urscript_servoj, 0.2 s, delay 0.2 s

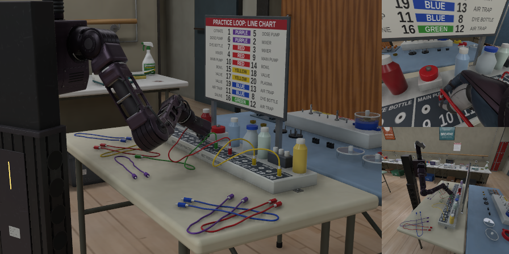R joints -6 36 -7 117 -1 -68 105, 467 -299 67, 56 28 -78, 40 -92 -5, 0, tips 10 31 104, 16 49 106, 5 38 53, -8 36 47, -18 35 43. Torso joints 647. Base. Camera -1146 -1191 526, 84 49 -22, 50 -86 0
servoj([-0.1038, 0.6224, -0.1142, 2.0450, -0.0208, -1.1907, 1.8321])
rq_move(255)
set_thumb([0.010, 0.031, 0.104])
set_index([0.016, 0.049, 0.106])
set_middle([0.005, 0.038, 0.053])
set_ring([-0.008, 0.036, 0.047])
set_little([-0.018, 0.035, 0.043])
set_torso([0.647])
set_base([0.000, 0.000, 0.0000])

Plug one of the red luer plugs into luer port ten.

servoj([-0.1094, 0.6122, -0.1175, 2.0200, -0.0342, -1.1622, 1.8344])
set_thumb([0.014, 0.047, 0.098])
set_index([0.016, 0.033, 0.099])
set_ring([-0.008, 0.035, 0.047])
set_little([-0.018, 0.034, 0.043])
set_base([0.000, 0.000, 0.0006])
